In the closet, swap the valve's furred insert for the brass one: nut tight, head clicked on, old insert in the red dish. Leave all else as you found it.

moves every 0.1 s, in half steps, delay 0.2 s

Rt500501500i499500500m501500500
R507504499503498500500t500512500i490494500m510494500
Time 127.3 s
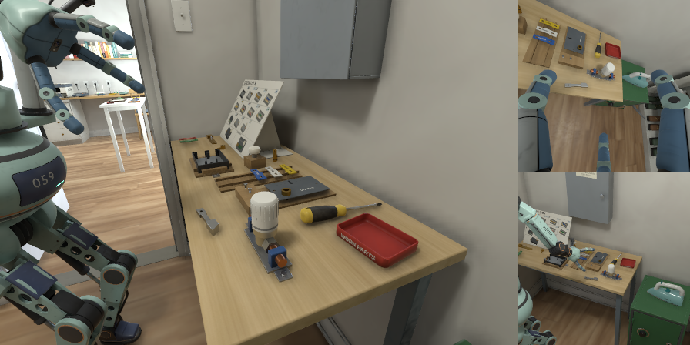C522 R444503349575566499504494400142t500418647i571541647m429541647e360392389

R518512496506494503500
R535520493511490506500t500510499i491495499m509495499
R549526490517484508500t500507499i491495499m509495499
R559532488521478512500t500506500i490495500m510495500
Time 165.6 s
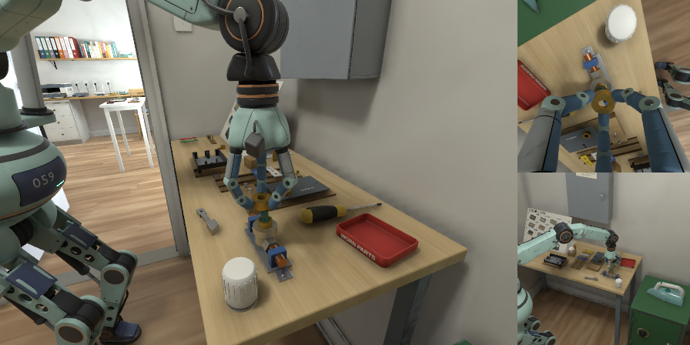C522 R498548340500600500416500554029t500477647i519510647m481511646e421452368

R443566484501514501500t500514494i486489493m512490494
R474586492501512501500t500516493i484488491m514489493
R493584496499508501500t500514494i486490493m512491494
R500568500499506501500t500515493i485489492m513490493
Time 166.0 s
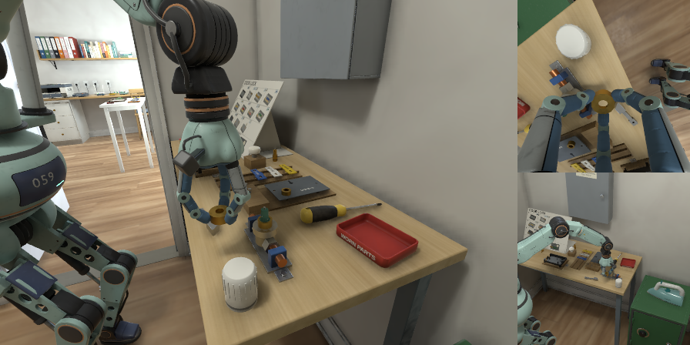C522 R482554336501600500421500562029t500477647i519510647m481510646e416442365

R501546501t500517493i483488491m515489492
R500528500t500515493i485489492m513490493
R500512500t500514494i487490493m512491494
hold
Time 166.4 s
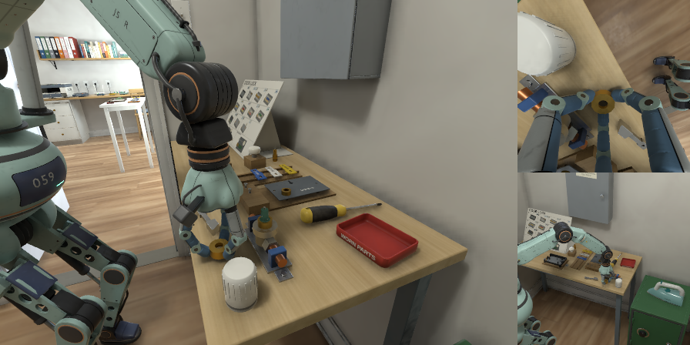C522 R481569336499600500424499565028t500477647i519510647m481510646e419451364

Ri487489493
Rt500515493i485488491m514489492
Rt500517492i482487490m516488491
Rt500519491i480486488m518487489
Rt500514494i487489493m512490494
Rt500515493i485488491m514489492
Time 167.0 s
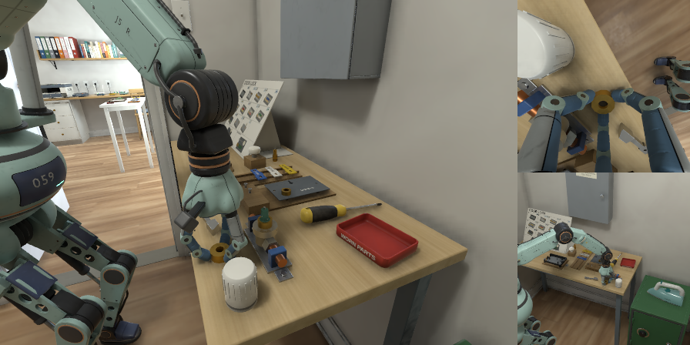C522 R481570336500600500424500565028t500477646i519510646m481510646e420452364

Rt500512495i488491494m512491494
Rt500504498i496497498m504497498
Rt500499500i501501500m499501500
Rt500497500i503502500m498502500
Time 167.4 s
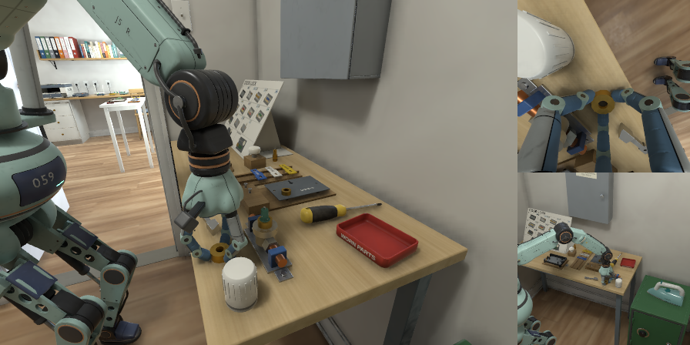C522 R481570336500600500424500565029t500477646i519510646m480510646e420452364

R500500500t500496500i504502500m496502500
R500486500t500493500i508504500m493504500
R500466500500502500500t500493500i507504500m495503500
R500440500500504500500t500497500i504503500
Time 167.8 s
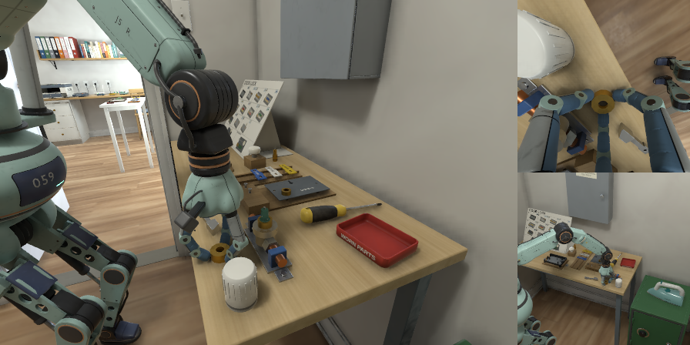C522 R481570336500600500424500565034t500474646i521512646m478512646e420452364

R503422500500506500500i501501500
R523416505500510500500
R545428514500512500500
R572450520500512500500
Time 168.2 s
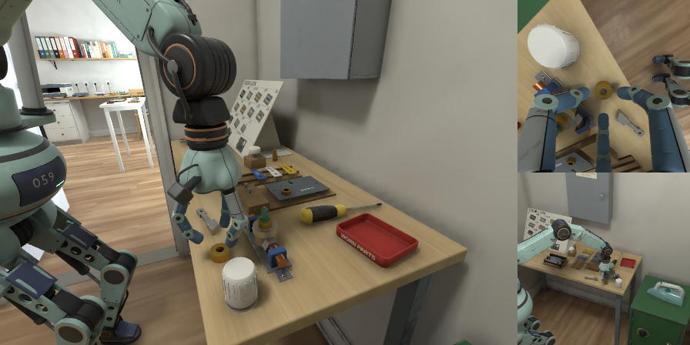C522 R481558336500600500426500567047t500468646i527516647m473515646e417444365

R585478525500510500500
R568512519500508500500
R543538511500508500500
R518540504
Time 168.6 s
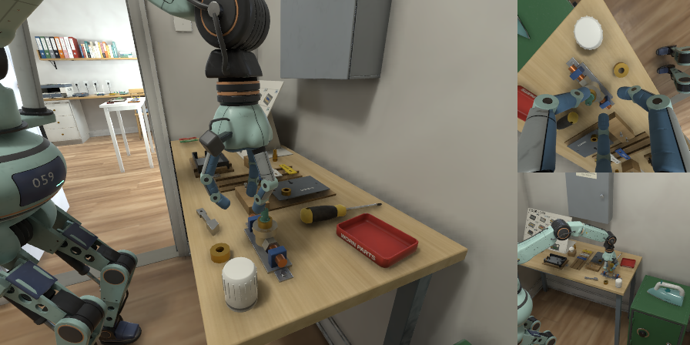C522 R495547340500600500432500574046t500469647i527515647m473515646e420449368

R506532503
R501516501
hold
hold
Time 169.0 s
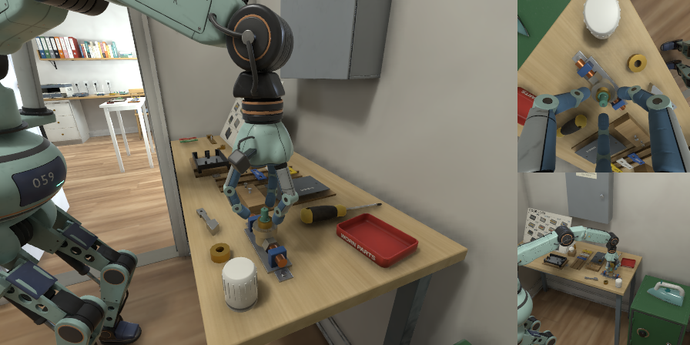C522 R501555341499600500435500576046t500469647i527515647m473515646e424461368

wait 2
Rt500505500i496498500m504498500
R501500499
Rt500505500i496498500
Rt500505500i496498500m504498500
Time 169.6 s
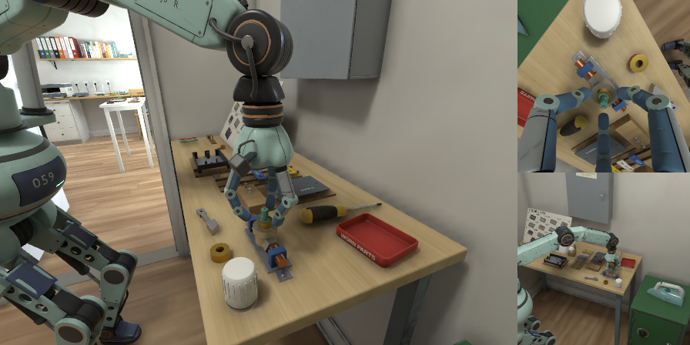C522 R501555341500600500435500576042t500471647i526515647m475514646e424461368

Rt500505500i496498500
Rt500505500i496498500m503498500
Rt500505500i496498500m504498500
Rt500505500i496497500
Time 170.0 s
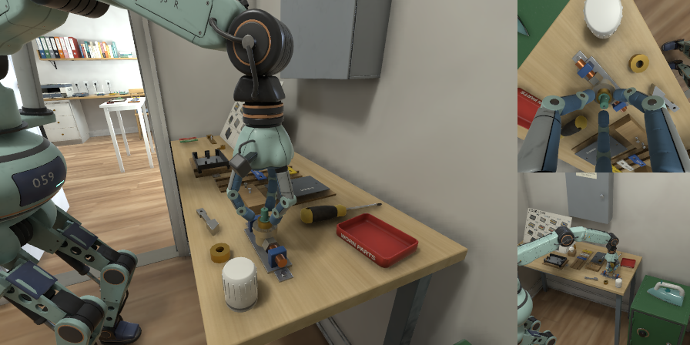C522 R501555341500600500435500576032t500477646i521512647m479512646e424461368

R500500500500498500500t500505500i496497500m504498500
Rt500505500i496497500m504498500
Rt500505500i495498500
Rt500505500i495498500m504498500
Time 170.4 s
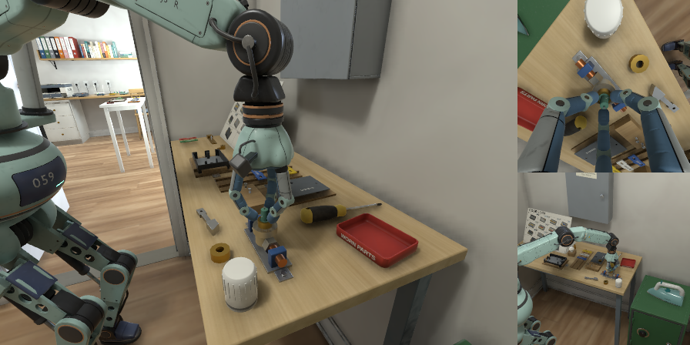C522 R501555341500600500434500575021t500484647i517509647m483510646e424461368

Rt500505500i495498500m504498500
Rt500503500i495497500m504498500
R500500500500498500500t500499500i500499500m504498501
Rm504498500
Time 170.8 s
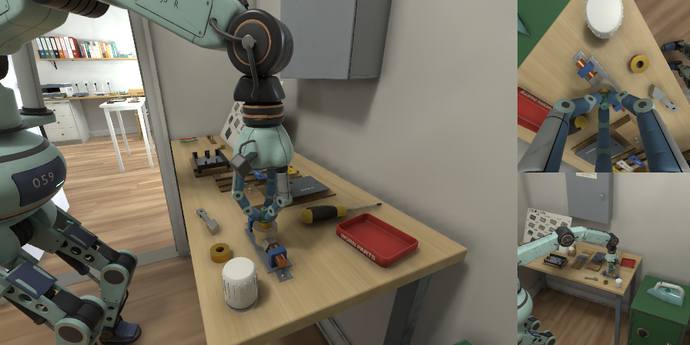C522 R501555341500600500434500575011t500488647i512507647m487508646e424461368

Rt500506497i493495496m505497497
R500500500t500515493i482490490m513492491
R500488500t500518491i478488486m517490488
R500472500
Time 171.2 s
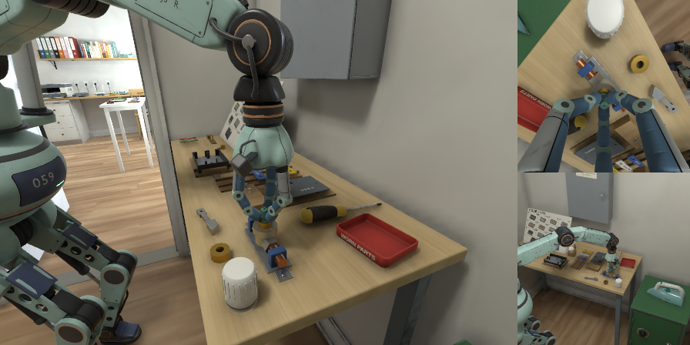C522 R501555341500600500434500575009t500488647i512506647m489506647e424461368

R499462501i480488487
R503460500500498497500
R527460501496496490500t500516491i479487486m518489488
R554466502493492482500t500518489i477485483m520488485
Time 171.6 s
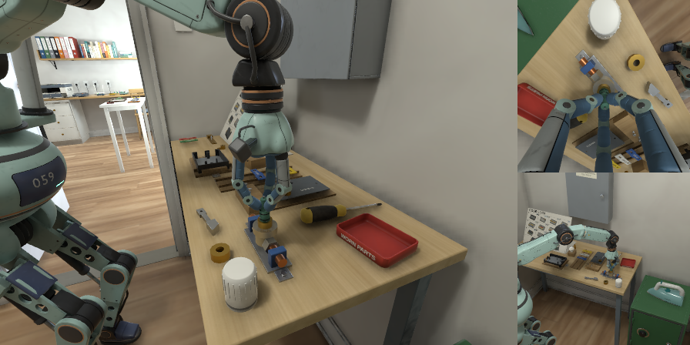C522 R501549341500600500433500575007t500490646i510507647m490506646e423458368

R574482505488488475500t500520488i475484481m523487483
R582498505486486469500i474484480m524486482
R583504503485486466500t500521488
R581504503485486466500
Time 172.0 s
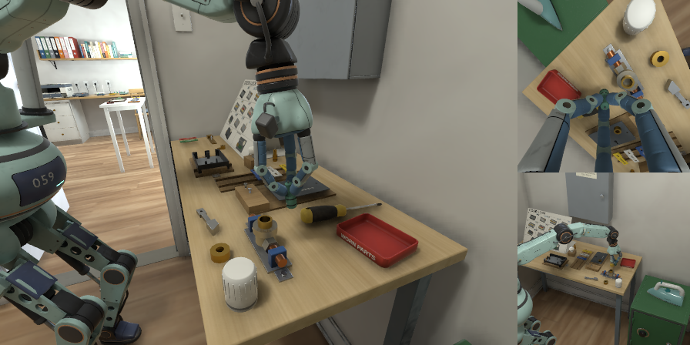C522 R514544342515599494429515569007t500490646i510507647m490506646e423457370

R578506503485484466500
R578506503485484466500
R578510503485486466500
R579514502485486463500
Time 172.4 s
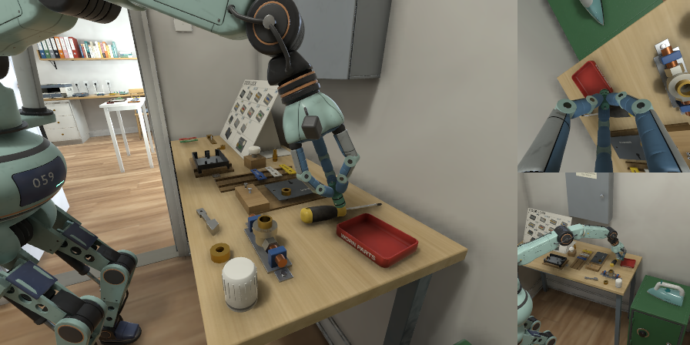C522 R531544342539591487429539558007t500491646i510507647m490506646e426463372

R565534502487486468500
R548550502488488472500
R525550500491492477500
R508542500494494483500
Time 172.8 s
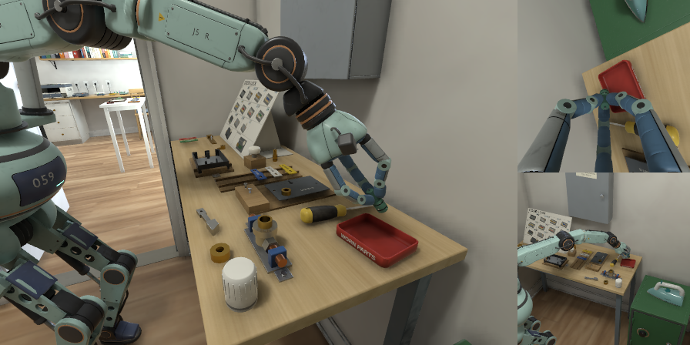C522 R547549343561578483435560547007t500491646i510507647m490506646e428474373

R501522499
R499508499
Rt500515491i480486486m517490488
Rt500514492i481486487m516490489
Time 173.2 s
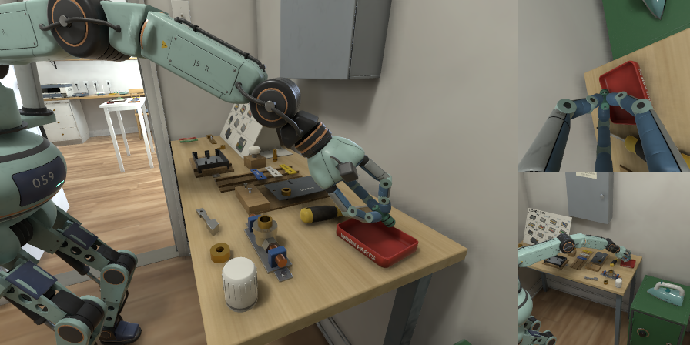C522 R549556343568571483440568542007t500491646i510507647m490506646e428479373

hold
Ri481487487
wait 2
R500512500
R500524500
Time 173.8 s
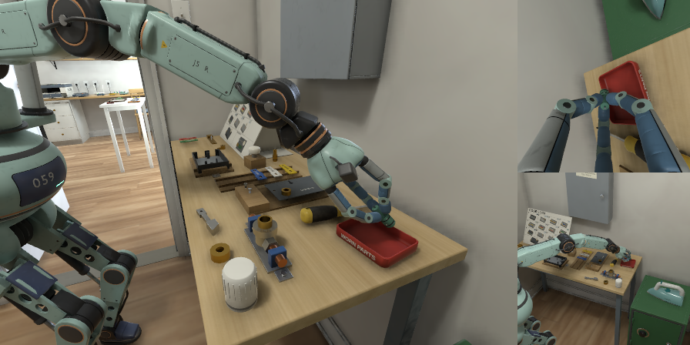C522 R549556343568571483440568542007t500490646i511507647m490506646e428479373

R501534501
R501532501
R499528501
R500518500499500499500
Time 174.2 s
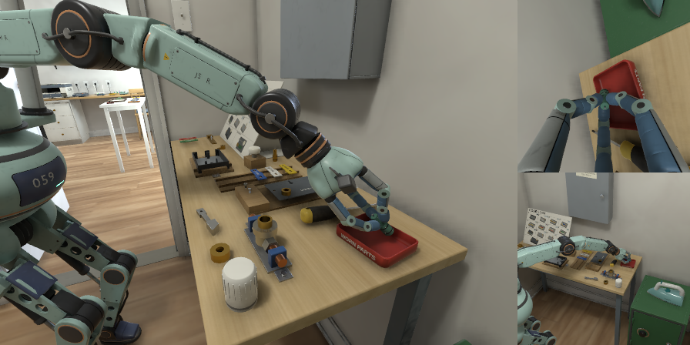C522 R549562343568571483440568542007t500490646i511507647m490506646e428483373

hold
R500502500
Rt501515492m517491489
Rt501515492
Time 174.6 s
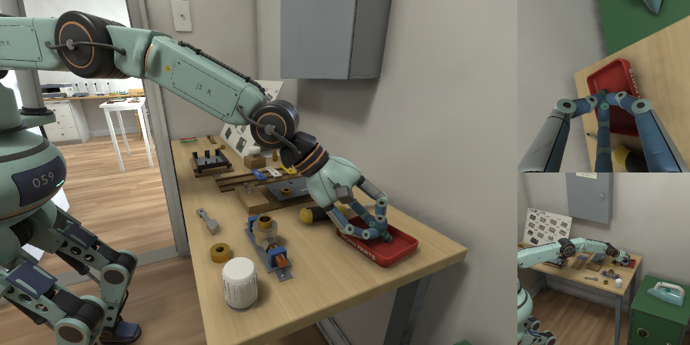C522 R549565343569571483440569542007t500490646i511506647m490506646e428487373

Rt501517491i478485485m519490487
Rt501519489i476484482m521488484
Rt501515491i480487486m518490488
Rt500505498i493495497m506497497
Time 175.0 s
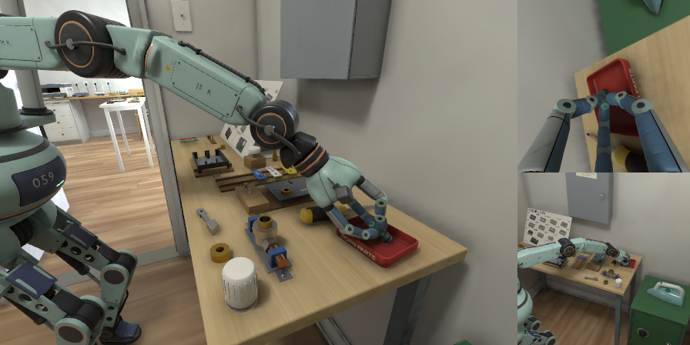C522 R549565343569570483440569542007t500490646i511506647m490506646e428487373

Rt500499500i501501500m499501500
Rt500497500i503502500m497502500
Rt500495500i504502500m496502500
Rt500485499i511506499m488507500
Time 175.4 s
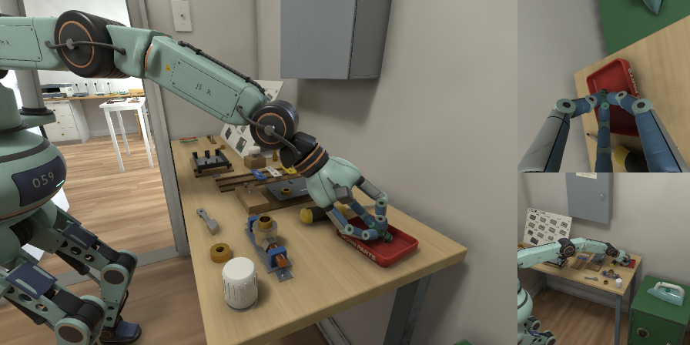C522 R549565343569571483440569542010t500489647i512507648m489507646e428487373

R500498500503500500500t500487500i512507499
R493486501t500492500i512508499m493504501
R486472503501502501500i510507500m498501501
R476446507506504506500i504503501
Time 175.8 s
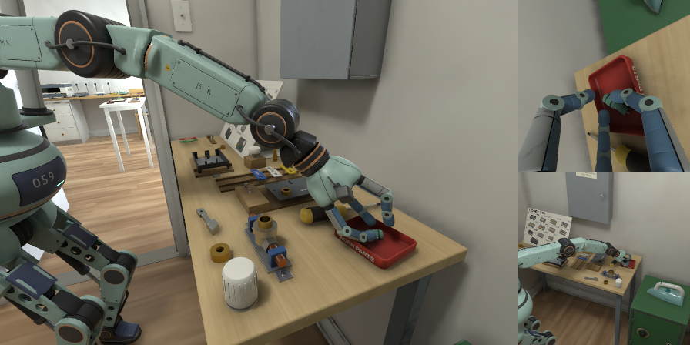C522 R549564343569571483440568542032t500475646i520510645m479513646e428487373

R468430513511508511500i498499501m501499500
R459432536516510515500i496497501
R457448564519512518500i496497500
R457464584520512520500
